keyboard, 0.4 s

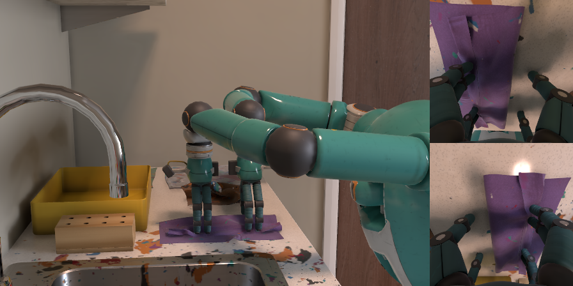R 75 393 1170, 0 100 0, 12 0 -99, 94, tips 0 -56 145, 12 55 147, -12 55 146. L -36 395 1160, 0 100 0, -11 0 99, 94, tips 0 56 145, 12 -56 146, -12 -55 147. Base. Camera 412, 0 18 98, 100 1 0

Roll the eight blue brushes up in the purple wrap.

R> w3 k1 x9 thumb 0 6 1 index 0 -3 0 middle 0 -3 0 L> w3 k1 x8 thumb 0 -6 1 index 0 5 1 middle 0 6 1
